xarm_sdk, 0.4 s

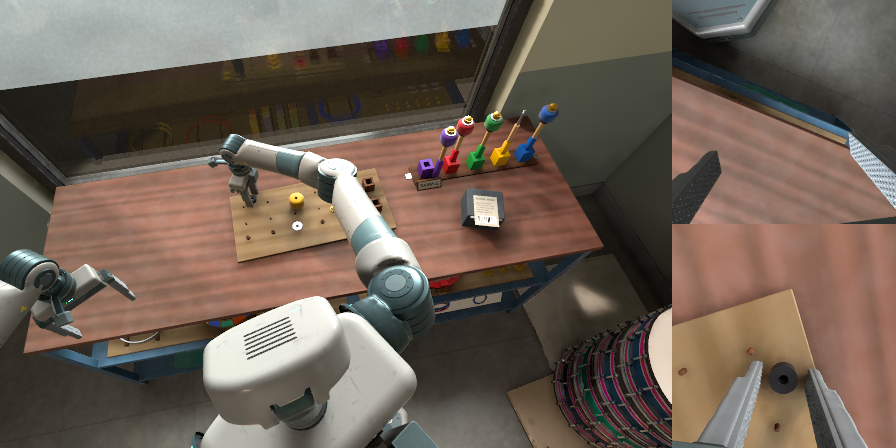R 751 -282 26, 0 0 -100, 59 -81 0, 44. L 570 235 253, 0 0 -100, 0 100 0, 128. Base. Camera -17 -4 1176, 37 -32 -87, -67 -74 -1
right.set_servo_cartesian([751.0, -282.4, 26.2, 180.0, 0.0, 35.9])
right.set_gripper_position(290)
left.set_servo_cartesian([570.1, 234.8, 252.6, 180.0, -0.1, -180.0])
left.set_gripper_position(850)
base.move(0.0, 0.0, 0.0)

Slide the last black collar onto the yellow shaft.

right.set_servo_cartesian([751.2, -282.6, 25.6, 180.2, -0.2, 35.9])
right.set_gripper_position(1)
left.set_servo_cartesian([570.2, 234.9, 252.4, 179.9, -0.1, -180.0])
